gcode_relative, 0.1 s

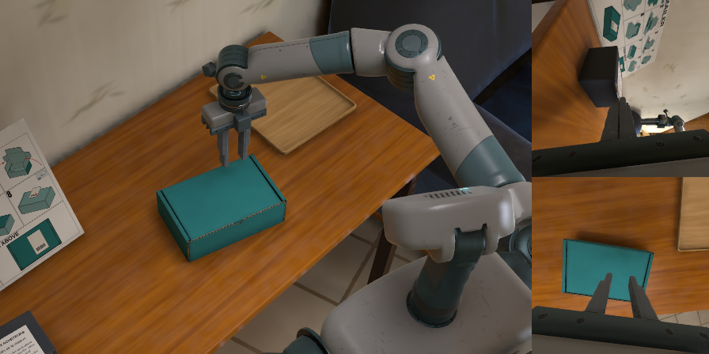R 691 -37 173, 0 0 -100, 1 -100 0, 34. L 443 528 80, 85 -52 -9, 12 2 99, 0. Base. Camera -268 496 1420, 54 -35 -77, -50 -87 5

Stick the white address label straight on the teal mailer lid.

T2 G91 G1 X0.1 Y0.1 Z7.0 A0.0 B0.0 C0.0 S0.0
